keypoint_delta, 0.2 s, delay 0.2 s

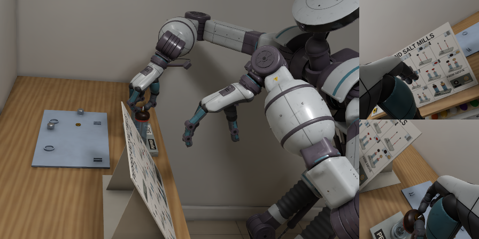R -49 658 1468, -1 100 0, -75 -1 -66, 8, tips 25 38 133, 27 76 135, 9 55 81. L 164 557 1125, 0 100 0, 95 0 31, 119, tips 22 14 152, 30 -130 154, 6 -130 154. Base. Camera 809, 6 42 91, 99 -13 0

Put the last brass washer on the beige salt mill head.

R500496501503500503496500497t500499500i499503500m500499510 L500500500 B500500500
